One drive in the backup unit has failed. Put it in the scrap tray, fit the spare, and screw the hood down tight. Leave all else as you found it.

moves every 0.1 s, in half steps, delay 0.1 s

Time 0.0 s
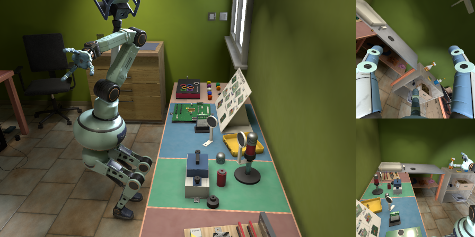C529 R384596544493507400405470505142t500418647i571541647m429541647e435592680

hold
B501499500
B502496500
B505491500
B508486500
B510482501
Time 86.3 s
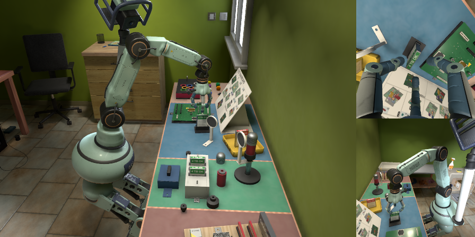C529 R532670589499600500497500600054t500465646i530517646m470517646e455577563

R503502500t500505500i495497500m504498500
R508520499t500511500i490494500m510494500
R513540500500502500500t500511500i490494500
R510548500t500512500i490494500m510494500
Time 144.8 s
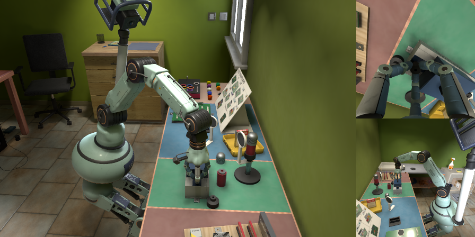C529 R518681457500600500507500600017t500484645i514508645m485508645e464592521

hold
R500502500504518501500t500513493i483493491
R500502500510536500500t500512494i484494492m517491490
R501502498517542501500i485494492
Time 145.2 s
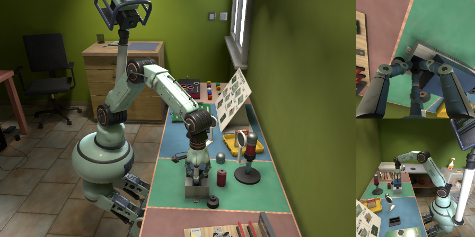C529 R518681457500600502519498598017t500484645i514508645m485508646e464592520

R501502496524542502500t500511495m516491491
R501502496529542503500i485494493
R501502496527544504500i485494492
R501500498520560511500
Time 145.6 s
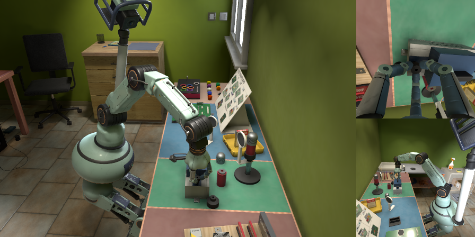C529 R518681457501598519549483586017t500485645i515509646m485509646e465597514

R503500500509580518500t500509496i484493491m515490491
R502500501505596522500
R502498501502606525500
R503500500503612528500
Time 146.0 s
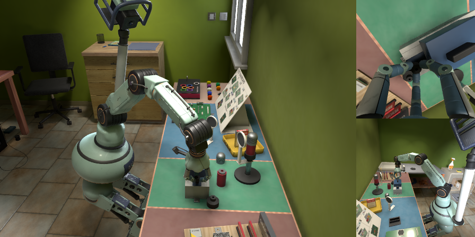C529 R518681457501597524591489540017t500485645i516509646m486510645e466600510

R501500498502612525500i482494490m513490492
R501500498502612525500
R501500498504610527500
R501500498504612527500i482496491m512491494
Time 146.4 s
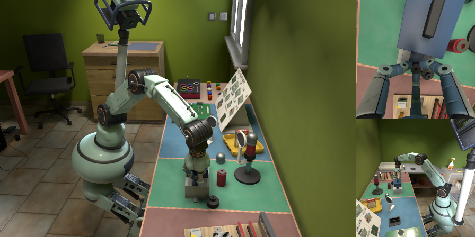C529 R518681457502597524591508459018t500484646i516508646m486509644e466600510

R501500498503614528500
R498500499501610527500
R498500499502610525500
R498500499504612527500t500513494i484497493m513493494
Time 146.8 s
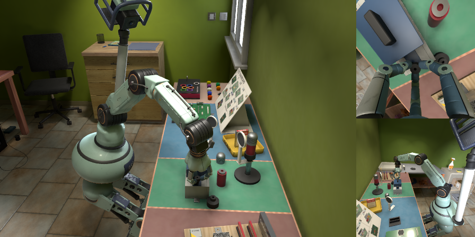C529 R518681457502597523528522406017t500483647i514508645m485508645e466600510

R498500499504612527500
R498500499503610528500
R498500499503610528500t500513493i487497494m515493493
R497498500504612527500
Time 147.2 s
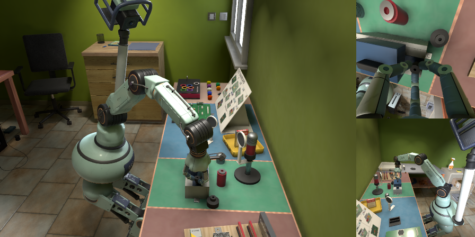C529 R518681457501597524446521419017t500483647i513508644m484508646e466601510

R497496500504614527500
R497494500503610528500i488496495m516492491
R497494500502602525500
R497494500503564515500
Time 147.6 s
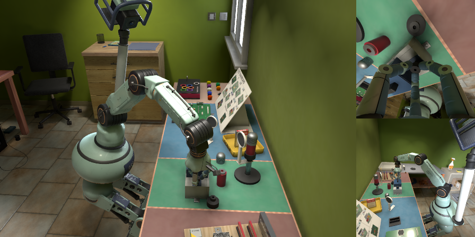C529 R518681456501597524401505487017t500484646i513509644m484509647e466601510

R497494500501524506500
Ri488495495m517491490
R499494502500500500500
hold
